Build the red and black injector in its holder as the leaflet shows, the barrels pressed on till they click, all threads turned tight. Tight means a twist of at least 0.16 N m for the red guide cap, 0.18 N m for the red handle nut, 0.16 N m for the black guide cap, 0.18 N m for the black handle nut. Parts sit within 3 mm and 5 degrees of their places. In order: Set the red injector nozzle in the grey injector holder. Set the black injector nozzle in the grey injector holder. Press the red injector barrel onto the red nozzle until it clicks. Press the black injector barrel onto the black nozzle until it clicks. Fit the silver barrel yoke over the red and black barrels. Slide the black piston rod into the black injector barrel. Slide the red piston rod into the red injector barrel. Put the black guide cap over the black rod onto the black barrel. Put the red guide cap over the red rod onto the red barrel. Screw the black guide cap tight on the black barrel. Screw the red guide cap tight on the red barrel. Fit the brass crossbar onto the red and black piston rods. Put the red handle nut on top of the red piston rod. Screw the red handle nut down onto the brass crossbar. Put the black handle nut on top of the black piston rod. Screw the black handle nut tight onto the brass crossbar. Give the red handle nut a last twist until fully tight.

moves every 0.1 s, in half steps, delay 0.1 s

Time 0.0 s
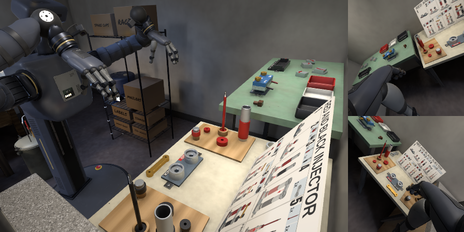C528 R437551393500600500594500466096t515488623i521606624m504606625r487607622l472604602e367532342 L480551485500600500406500534096t515512623i521394624m504394625r487393622l472396602e450536568

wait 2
Li501500500r500511501l500502501
Li502500500m501500500r500542494l502524507
Li502500500m502500500r502563467l506554496
Lr503549448l507560468
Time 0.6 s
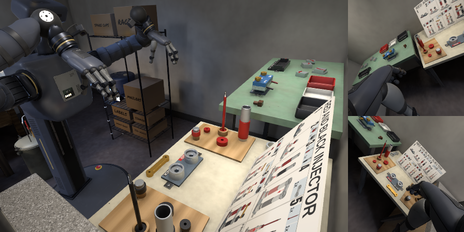C528 R437551393500600500594500466096t515488623i521606624m504606625r487607622l472604602e367532342 L480551485500600500406500534096t515512623i522395624m504394625r487411622l472403606e450536568

Lr502522458l505537455
Lr501503481l501510466
Ll500500486
Lr500500498l500498495
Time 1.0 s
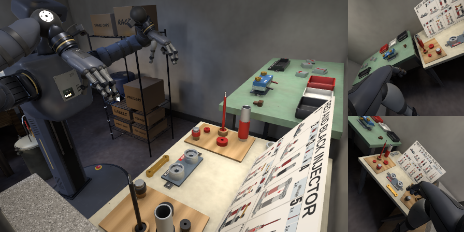C528 R437551393500600500594500466096t515488623i521606624m504606625r487607622l472604602e367532342 L480551485500600500406500534096t515512623i523394624m506394625r490461571l478462564e450536568

Lr500499495l501499497
Ri501500500r500489501l500498501 Lr500499496
Ri502500500m501500500r500458494l502476507 Lr500500498l500500499
Ri502500500m502500500r502437467l506446496
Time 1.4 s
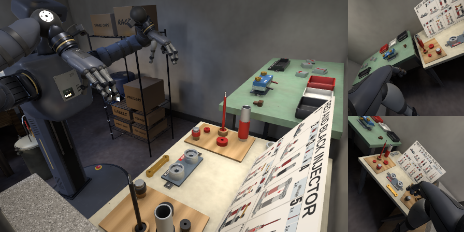C528 R437551393500600500594500466096t515488623i522605624m504606625r487599622l472602604e367532342 L480551485500600500406500534096t515512623i523394624m506394625r490460567l479461560e450536568

Rm502500500r503451448l507440468
Rl505463455
Rl501490466
Rl500500486
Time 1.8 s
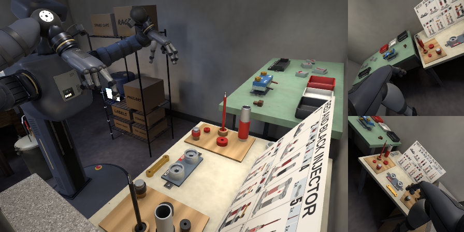C528 R437551393500600500594500466096t515488623i523606624m506606625r490540572l479538570e367532342 L480551485500600500406500534096t515512623i523394624m506394625r490460567l479461560e450536568

Rr500500495l500501494
hold
Rr500500498
Rr500500499e499496498 Le499496502
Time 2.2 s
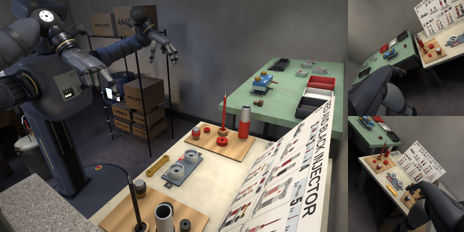C528 R437551393500600500594500466096t515488623i523606624m506606625r490540567l479539560e367532342 L480551485500600500406500534096t515512623i523394624m506394625r490460567l479461560e450536568

hold
R500502500e499494498 Le499494504
Re497492497 L500502500e499492504
Re497490497 Le498490506
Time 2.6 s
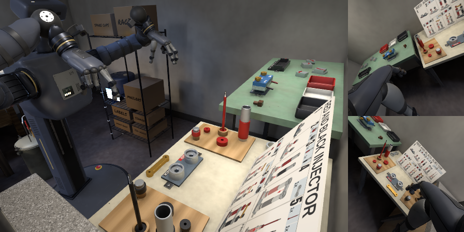C528 R437551393500600500594500466096t515488623i523606624m506606625r490540566l479539560e367532341 L480551485500600500406500534096t515512623i523394624m506394625r490460567l479461560e450535568

Re497490497 Le498490506
Re497488495 Le498488506
Re497486495 Le498486506
Re495484495 Le498484508
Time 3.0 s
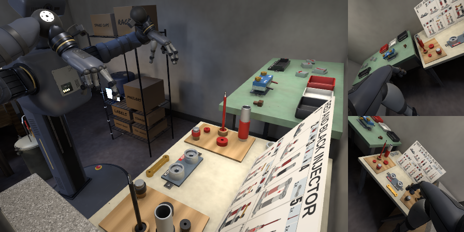C528 R437551393500600500594500466096t515488623i523606624m506606625r490540566l479539560e366529341 L480551485500600500406500534096t515512623i523394624m506394625r490460567l479461560e449532569

Re495482495 L500502500e498484508
Re495482495 Le498482508
Re495480495 Le498480508
Re495480495 Le498480508
